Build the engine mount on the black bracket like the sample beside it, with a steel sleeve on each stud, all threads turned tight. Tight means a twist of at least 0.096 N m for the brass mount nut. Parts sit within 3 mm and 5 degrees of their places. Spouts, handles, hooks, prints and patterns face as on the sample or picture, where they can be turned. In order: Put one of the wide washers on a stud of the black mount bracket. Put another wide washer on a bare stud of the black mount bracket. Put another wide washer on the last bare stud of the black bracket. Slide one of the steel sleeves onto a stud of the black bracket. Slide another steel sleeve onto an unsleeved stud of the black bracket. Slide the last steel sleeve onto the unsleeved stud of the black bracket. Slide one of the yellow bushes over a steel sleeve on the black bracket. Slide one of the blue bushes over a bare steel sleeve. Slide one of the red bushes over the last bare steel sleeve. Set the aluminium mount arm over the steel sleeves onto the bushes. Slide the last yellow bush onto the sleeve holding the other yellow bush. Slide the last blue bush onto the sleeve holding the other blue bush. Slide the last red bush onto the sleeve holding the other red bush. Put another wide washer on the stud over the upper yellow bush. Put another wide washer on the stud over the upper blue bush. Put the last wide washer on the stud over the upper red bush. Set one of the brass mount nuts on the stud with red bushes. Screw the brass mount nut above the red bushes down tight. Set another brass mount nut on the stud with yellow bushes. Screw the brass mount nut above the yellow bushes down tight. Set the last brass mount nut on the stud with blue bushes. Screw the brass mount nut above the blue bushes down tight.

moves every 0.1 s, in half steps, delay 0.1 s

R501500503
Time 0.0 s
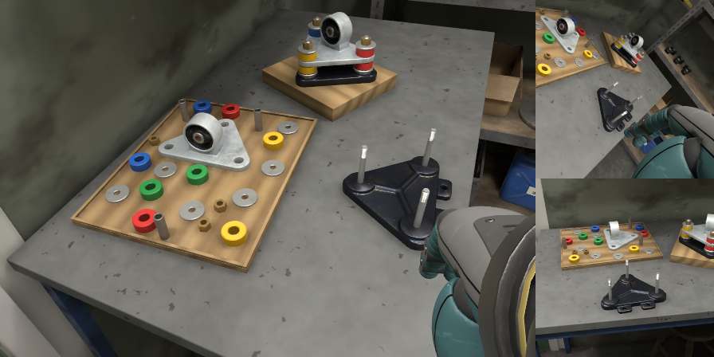C542 R520551276500600500522500598081t513490603i518589604m503590605e462546213

B505499496
B516495486
B532490471
B546485459
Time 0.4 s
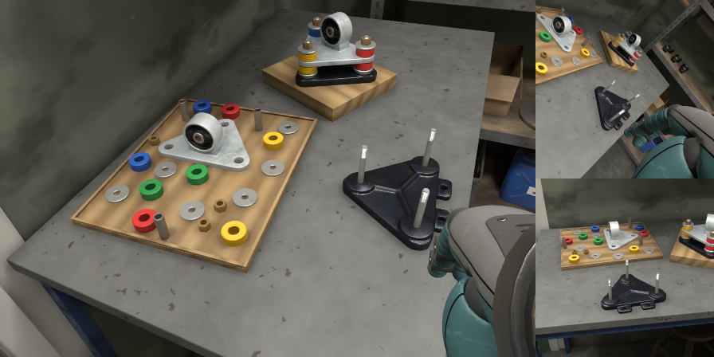C542 R522551277500600500524500597081t513490603i518589604m503590605e463546215

B555482453
B555482452
B549484457
B537488467
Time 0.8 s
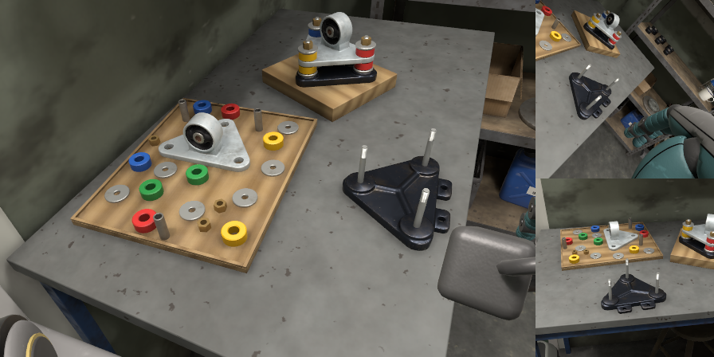C542 R538551284500600500536500593081t513490603i518589604m503590605e470546228

B521493481
hold
hold
hold
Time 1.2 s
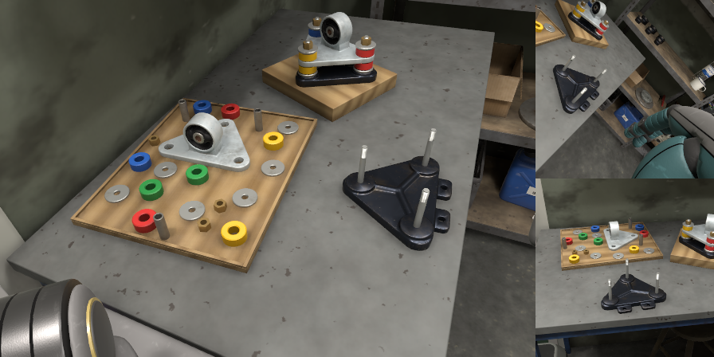C542 R544551285500600500541500591081t513490603i518589604m503590605e474546234

hold
hold
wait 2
Rm500499500
Ri498500500m500484499
